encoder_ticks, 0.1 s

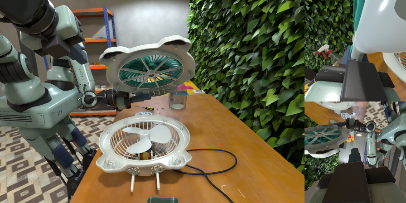R joints 63 23 31 71 25 102 41, 333 -378 1089, 9 84 -54, -95 -8 -29, 0. L joints -58 77 -17 89 -122 79 108, 485 -174 927, 99 9 7, 11 -65 -75, 25. Torso joints 326. Camera 517 -788 1111, -2 94 -34, 100 1 -4
2768,2309,2404,2855,2329,3209,2519,0,1387,2921,1854,3066,660,2945,3281,25,326

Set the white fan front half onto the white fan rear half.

2730,2286,2398,2837,2217,3193,2475,0,1351,2932,1856,3072,724,2959,3132,0,326
